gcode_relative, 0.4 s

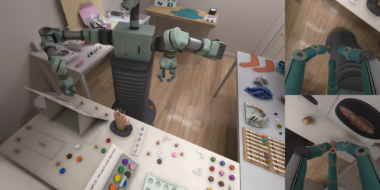R 389 -389 74, 0 0 -100, -18 -98 0, 12, tips 0 -14 146, 14 8 146, -12 7 146. L 374 248 324, -1 0 -100, 70 -71 -1, 28, tips 0 22 147, 19 -11 147, -19 -11 147. Base. Camera 1009 195 844, -68 -7 -73, -16 99 6

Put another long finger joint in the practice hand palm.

T1 G91 G1 X32.2 Y76.9 Z38.8 A-0.1 B0.0 C4.5 S0.6
T2 G91 G1 X0.4 Y0.7 Z-0.3 A0.0 B0.0 C0.0 S28.1
